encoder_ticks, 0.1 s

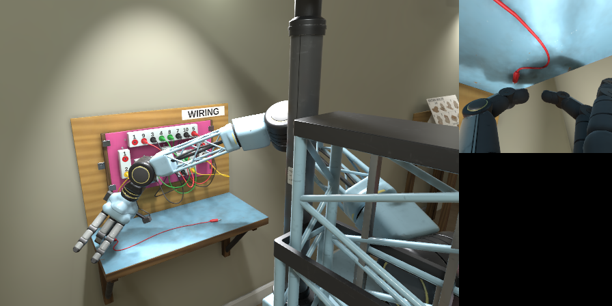R joints -70 67 64 82 -59 35 -87, -283 840 779, -47 32 -83, -66 -75 8, 21, tips 0 -24 158, 30 123 159, 0 21 160, -30 125 157. Torso joints 336. Base. Camera -499 -143 1342, 58 76 -29, 79 -61 -1
1247,2815,2777,2986,1377,2444,1059,21,0,-24,158,30,123,159,0,21,160,-30,125,157,336,0,0,2048

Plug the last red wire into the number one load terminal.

1218,2767,2703,3008,1340,2390,1190,21,0,-24,158,30,126,156,0,22,161,-30,124,157,336,0,0,2048
